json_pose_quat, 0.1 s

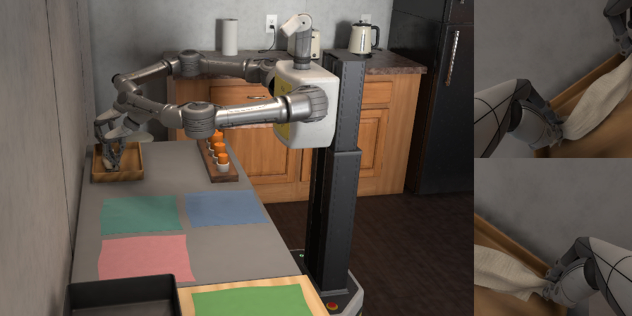R 791 -248 61, 1 0 -100, 100 0 1, 0, tips 17 40 135, 26 55 136, 9 55 135, -11 52 132. L 756 -50 64, 2 0 -100, -100 0 -2, 0, tips 17 -42 134, 26 -53 136, 4 -50 134, -11 -51 131. Base. Camera 728 1896 853, -21 -90 -38, -98 21 3
{"right": {"position": [0.791, -0.248, 0.061], "rotation": [0.005, 0.707, 0.707, 0.005], "gripper": 0.000, "thumb": [0.017, 0.040, 0.135], "index": [0.026, 0.055, 0.136], "middle": [0.009, 0.055, 0.135], "ring": [-0.011, 0.052, 0.132]}, "left": {"position": [0.756, -0.050, 0.064], "rotation": [0.005, -0.707, 0.707, -0.008], "gripper": 0.000, "thumb": [0.017, -0.042, 0.134], "index": [0.026, -0.053, 0.136], "middle": [0.004, -0.050, 0.134], "ring": [-0.011, -0.051, 0.131]}, "base": [0.000, 0.000, 0.000]}

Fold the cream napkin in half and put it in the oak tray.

{"right": {"position": [0.786, -0.249, 0.057], "thumb": [0.022, 0.083, 0.112], "index": [0.018, 0.030, 0.123], "middle": [0.006, 0.043, 0.129], "ring": [-0.011, 0.051, 0.132]}, "left": {"position": [0.751, -0.050, 0.060], "rotation": [0.005, -0.707, 0.707, -0.007], "thumb": [0.023, -0.082, 0.113], "index": [0.019, -0.030, 0.123], "middle": [0.005, -0.040, 0.129], "ring": [-0.011, -0.053, 0.131]}}
